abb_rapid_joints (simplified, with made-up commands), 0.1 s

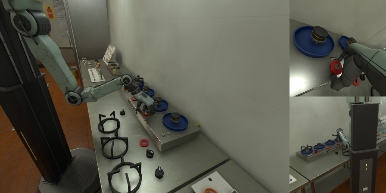R joints -9 12 105 -11 -81 17, 643 67 84, 0 0 -100, 99 -17 0, 38, tips 19 16 138, 21 94 140, 8 52 82, -13 50 73. Torso joints 720. Base. Camera 689 -643 603, -8 87 -48, 99 11 4
MoveAbsJ [-8.9,12.0,104.6,-11.4,-81.2,16.9], v10, fine, tool0;
g_MoveTo 38.3;
Set_thumb [19.5,15.8,138.1];
Set_index [20.5,93.8,140.1];
Set_middle [8.3,52.5,82.0];
Set_ring [-13.4,49.8,72.6];
Set_torso [719.8];
Set_base [0.0,0.0,0.0];

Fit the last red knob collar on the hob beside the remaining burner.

MoveAbsJ [-8.8,12.1,104.4,-11.3,-81.3,16.8], v20, fine, tool0;
g_MoveTo 38.4;
Set_thumb [18.9,16.5,138.2];
Set_index [19.7,96.1,140.8];
Set_middle [8.3,52.4,87.3];
Set_ring [-13.4,48.8,78.6];
Set_base [-0.1,0.0,0.0];
